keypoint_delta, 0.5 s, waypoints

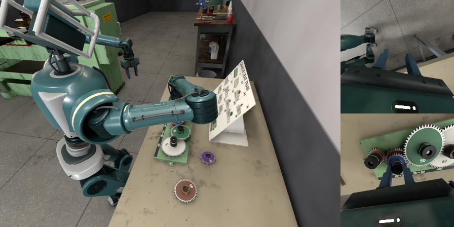R 21 605 663, 0 100 0, -17 0 -99, 28. L -272 555 1031, 0 100 0, 77 0 64, 46. Base. Camera 687, -2 66 75, 100 3 0

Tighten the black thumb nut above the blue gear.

R501499500510500464492500537 L500500500 B500500500
